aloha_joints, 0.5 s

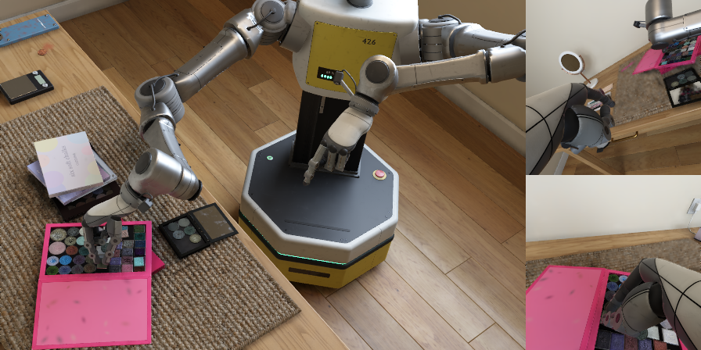R joints 64 50 -44 70 30 -94 117, 832 -476 53, 44 5 -90, 5 -100 -3, 0, tips 17 42 135, 18 60 136, 7 47 74, -11 44 66. L joints 117 53 -94 124 65 -57 86, 597 -30 183, 16 -8 -98, -89 41 -18, 0, tips 27 -85 102, 31 -118 131, 6 -44 71, -10 -41 63. Torso joints 447. Camera 1711 -99 1319, -68 -4 -73, -14 99 8
[2.047, 0.926, -1.638, 2.169, 1.130, -0.990, 1.508, 0.00, 0.027, -0.085, 0.102, 0.031, -0.118, 0.131, 0.006, -0.044, 0.071, -0.010, -0.041, 0.063, 1.121, 0.867, -0.763, 1.221, 0.531, -1.641, 2.040, 0.00, 0.017, 0.042, 0.135, 0.018, 0.060, 0.136, 0.007, 0.047, 0.074, -0.011, 0.044, 0.066, 0.447]

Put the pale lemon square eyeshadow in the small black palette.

[2.047, 0.925, -1.638, 2.169, 1.131, -0.990, 1.507, 0.00, 0.027, -0.085, 0.103, 0.031, -0.118, 0.132, 0.006, -0.044, 0.070, -0.010, -0.041, 0.063, 1.081, 0.944, -0.714, 1.486, 0.599, -1.695, 1.984, 0.00, 0.018, 0.047, 0.133, 0.018, 0.056, 0.135, 0.007, 0.047, 0.074, -0.011, 0.044, 0.066, 0.447]
